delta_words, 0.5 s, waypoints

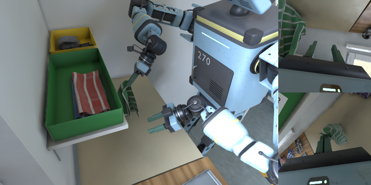R -39 474 621, -56 79 -25, 0 30 95, 2. L 58 569 453, -84 54 -1, 1 1 -100, 49. Base. Camera 1553, 1 65 76, 100 -1 0

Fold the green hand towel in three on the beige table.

R right 2 up 60 near 1 tipaway 8 ccw 11 tipleft 5 close 2 L right 5 up 13 away 28 cw 6 tipleft 1 B500500500
